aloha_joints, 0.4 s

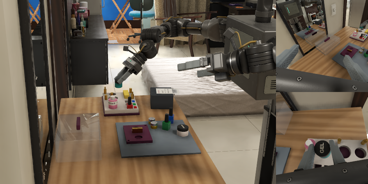R joints 77 62 -82 119 -48 -36 -63, 597 -321 987, 73 17 -67, 23 -97 0, 36. L joints 19 72 33 126 -70 17 -106, 460 394 1244, 71 -62 -32, -70 -61 -38, 110. Torso joints 743. Base. Camera 801 1455 1577, -16 -93 -34, -99 16 1
[0.326, 1.261, 0.585, 2.200, -1.221, 0.301, -1.844, 1.00, 1.350, 1.085, -1.438, 2.082, -0.831, -0.632, -1.101, 0.32, 0.743, 0.000, 0.000, 0.000]

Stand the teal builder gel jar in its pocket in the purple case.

[0.325, 1.259, 0.584, 2.201, -1.221, 0.299, -1.846, 1.00, 1.289, 1.220, -1.453, 1.918, -0.662, -0.511, -1.276, 0.27, 0.744, 0.000, 0.000, 0.000]
